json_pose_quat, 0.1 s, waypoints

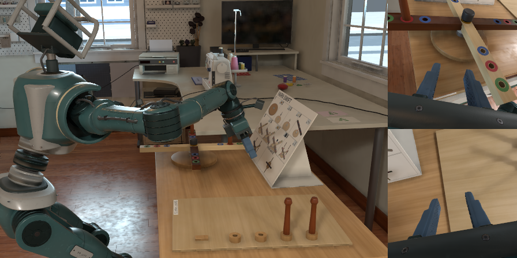R 469 -467 181, 35 -21 -91, -50 -87 1, 42. L 467 123 86, 47 -71 -52, -83 -56 1, 40. Base. Camera -391 -1362 625, 56 78 -29, 81 -59 -1
{"right": {"position": [0.469, -0.467, 0.181], "rotation": [0.057, 0.945, -0.252, 0.203], "gripper": 0.042}, "left": {"position": [0.467, 0.123, 0.086], "rotation": [0.235, 0.770, -0.407, 0.432], "gripper": 0.040}, "base": [0.000, 0.000, 0.000]}

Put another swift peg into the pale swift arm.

{"right": {"position": [0.428, -0.558, 0.169], "rotation": [0.071, 0.925, -0.316, 0.198]}, "left": {"rotation": [0.234, 0.772, -0.404, 0.432]}}
